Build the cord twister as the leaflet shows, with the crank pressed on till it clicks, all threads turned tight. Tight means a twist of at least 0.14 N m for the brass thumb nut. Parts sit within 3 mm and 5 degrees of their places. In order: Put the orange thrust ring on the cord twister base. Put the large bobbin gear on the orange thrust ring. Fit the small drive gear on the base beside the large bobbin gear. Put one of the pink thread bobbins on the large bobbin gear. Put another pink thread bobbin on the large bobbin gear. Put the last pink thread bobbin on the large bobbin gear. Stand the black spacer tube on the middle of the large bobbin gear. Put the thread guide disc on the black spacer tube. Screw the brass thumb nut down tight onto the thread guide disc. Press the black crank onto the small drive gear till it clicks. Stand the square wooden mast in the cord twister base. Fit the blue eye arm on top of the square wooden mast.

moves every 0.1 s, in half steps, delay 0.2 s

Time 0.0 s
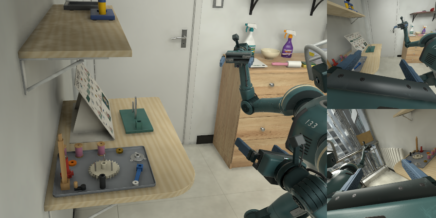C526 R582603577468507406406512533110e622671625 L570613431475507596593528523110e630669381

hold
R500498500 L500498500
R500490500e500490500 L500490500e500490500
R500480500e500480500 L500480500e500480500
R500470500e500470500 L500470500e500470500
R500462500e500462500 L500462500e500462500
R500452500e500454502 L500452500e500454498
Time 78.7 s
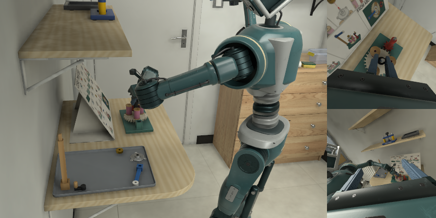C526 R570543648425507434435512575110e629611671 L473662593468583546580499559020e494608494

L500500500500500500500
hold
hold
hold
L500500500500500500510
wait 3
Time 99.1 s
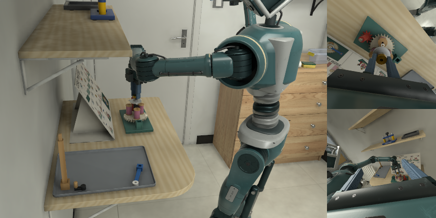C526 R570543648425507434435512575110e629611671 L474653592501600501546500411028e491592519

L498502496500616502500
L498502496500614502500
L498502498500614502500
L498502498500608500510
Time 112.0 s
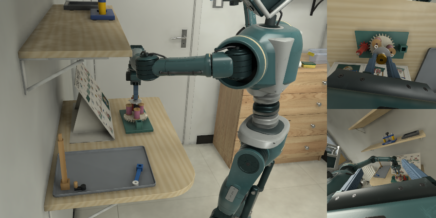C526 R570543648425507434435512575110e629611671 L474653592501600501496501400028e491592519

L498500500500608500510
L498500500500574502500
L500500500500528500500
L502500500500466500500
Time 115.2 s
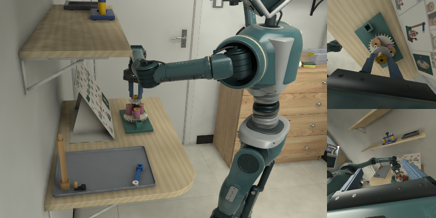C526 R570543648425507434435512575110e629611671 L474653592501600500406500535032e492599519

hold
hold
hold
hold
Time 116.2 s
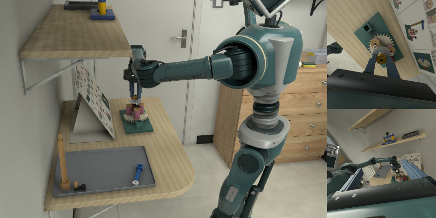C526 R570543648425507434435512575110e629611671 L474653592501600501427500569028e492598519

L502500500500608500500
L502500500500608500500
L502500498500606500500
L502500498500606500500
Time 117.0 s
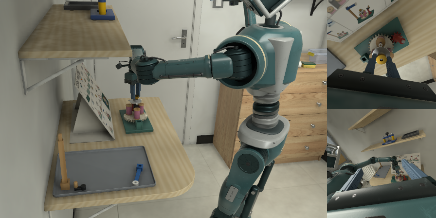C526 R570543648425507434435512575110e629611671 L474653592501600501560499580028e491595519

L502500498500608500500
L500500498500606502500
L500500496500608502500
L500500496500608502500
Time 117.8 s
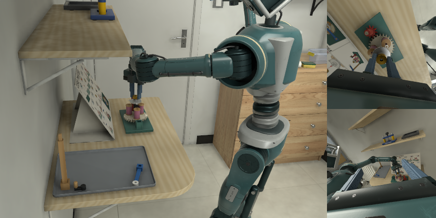C526 R570543648425507434435512575110e629611671 L474654592501600501575500434028e491593519

L498500498500606502500
L498500498500606502500
L498500498500606502500
L498500498500606500500
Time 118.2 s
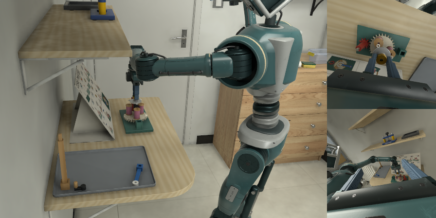C526 R570543648425507434435512575110e629611671 L474654592501600501508501400028e491592519

L498500498500606500500
L498500498500606502500
L498500500500602502510
L500500500500570502500
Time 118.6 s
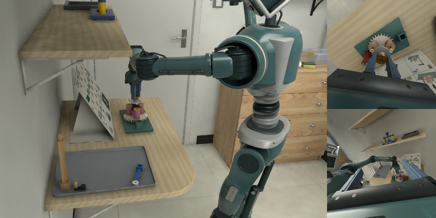C526 R570543648425507434435512575110e629611671 L474654592501600501436501423028e491591519

L500500500500526500500
L500500500500466500500
L500500500500414500500
L500500500500390500500
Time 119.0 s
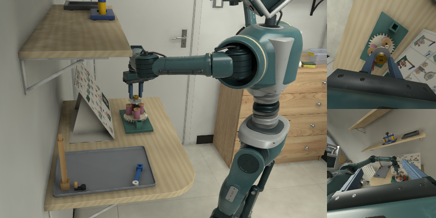C526 R570543648425507434435512575110e629611671 L474654592501600501422501438038e491591519

L500500500500386500500
L502500500500386498500
L502500500500384498500
L500500500500384500500
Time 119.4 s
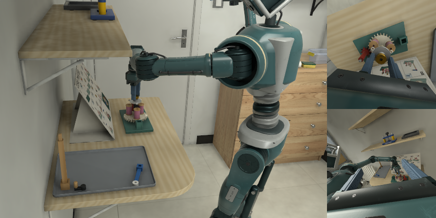C526 R570543648425507434435512575110e629611671 L474654592501600501491501400038e491592519

L500500502500386500500
L500500502500386500500
L500500500500386500500
L500500500500386500500
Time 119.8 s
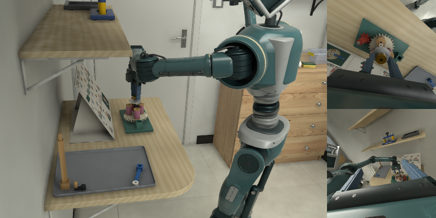C526 R570543648425507434435512575110e629611671 L474654592501600500568500427038e491593519

L500500498500384500500
L500500500500384500500e500500498
L500500500500386500500
L500500500500386500500
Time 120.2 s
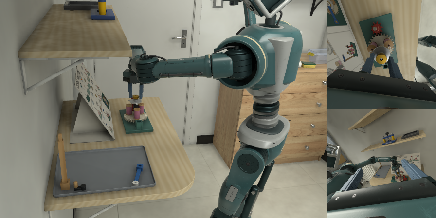C526 R570543648425507434435512575110e629611671 L474654592501600500600499502038e491594519

L500500500500386500500
L500500500500384500500
L500500500500384500500
L500500500500386500500
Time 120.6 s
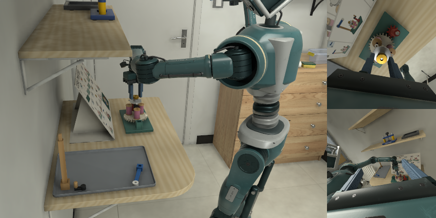C526 R570543648425507434435512575110e629611671 L474654592501600500573499568038e491595519

L500500500500386500500
L500500500500386500500
L500500500500384500500
L500500500500384500500
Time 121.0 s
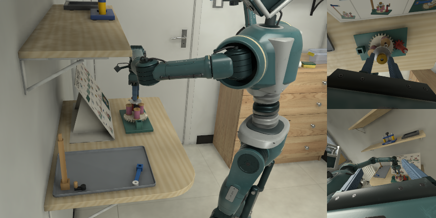C526 R570543648425507434435512575110e629611671 L474654592501600501489500599038e491597519

L500502500500386500500
L500500500500386500500e500500500
L502500500500392500462
L500498500500426500500
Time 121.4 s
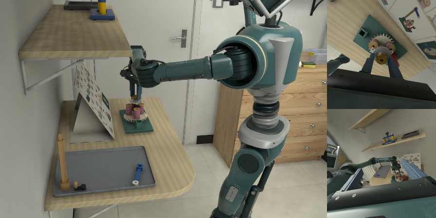C526 R570543648425507434435512575110e629611671 L474654592501600500419500558038e492598519

L500500500500464498500
L500500500500488498500
hold
L500500500500500500500
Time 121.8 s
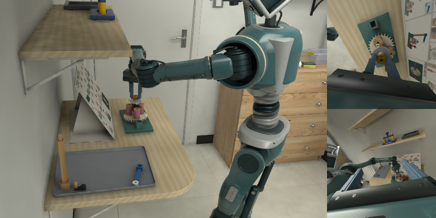C526 R570543648425507434435512575110e629611671 L474654592501600501404501526028e492598519

hold
L500500500500508500500
L500500500500544500500
L500502500500586500500
L500502500500606500500
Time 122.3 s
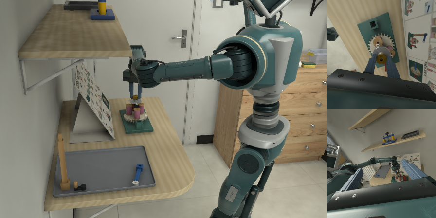C526 R570543648425507434435512575110e629611671 L474654592501600501405501531028e492598519

L500502500500610500500
L502502500500612500500
L502502498500612502500
L502500498500610502500
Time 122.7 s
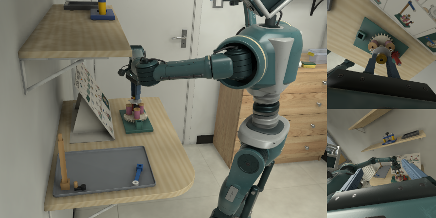C526 R570543648425507434435512575110e629611671 L474654592501600501462500592028e491596519

L502502498500610500500
L502502498500612500500
L502502498500612500500
L502502498498612500500
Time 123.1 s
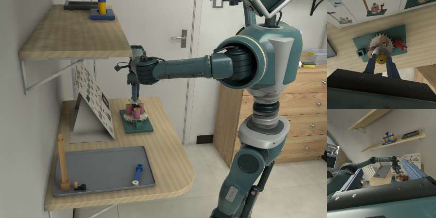C526 R570543648425507434435512575110e629611671 L474654592501600501540499592028e491595519

L502502498498610500500
L500502498498610500500
L500502498500612500500
L500502498500612500500
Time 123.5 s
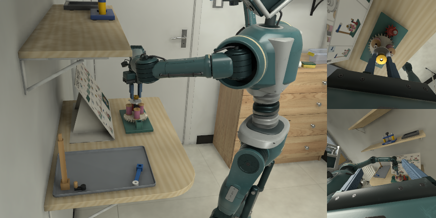C526 R570543648425507434435512575110e629611671 L474654592501600501594499534028e491594519

L500500498500606502500
L500500498500586502500
L500502498500566500500
L500502498500556500500
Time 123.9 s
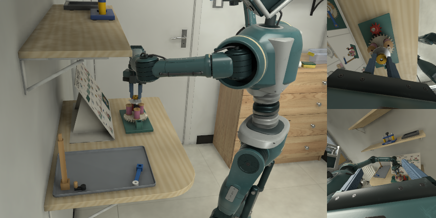C526 R570543648425507434435512575110e629611671 L474654592501600501595499468028e491593519

L500502498500552502500
L500502498500552502500
L500502498500550500500
L500502498500538500500
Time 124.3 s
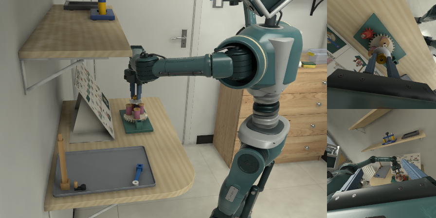C526 R570543648425507434435512575110e629611671 L474654592501600501570500429028e491592519

L500500498500524500500
L500500498500518500500
L500500498500516500500
L500500498500516500500
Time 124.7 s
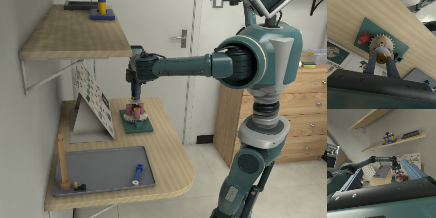C526 R570543648425507434435512575110e629611671 L474654592501600501553500415028e491592519

L500500498500516500500
L500500498500512500500
L500500498500508500500
hold
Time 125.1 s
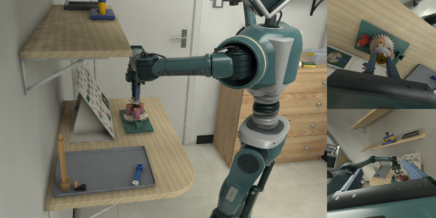C526 R570543648425507434435512575110e629611671 L474654592501600501545500410028e491592519

L500500498500504500500
L500500498500506500500
L500500498500506500500
L500500498500506500500
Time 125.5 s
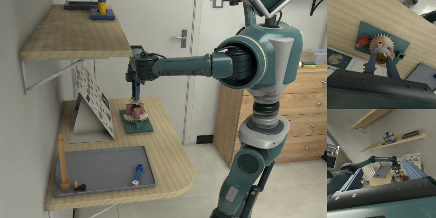C526 R570543648425507434435512575110e629611671 L474654592501600501540500409028e491592519

L500500498500506500500
L500500498500506500500
L500500498500506500500
L500500498500506500500
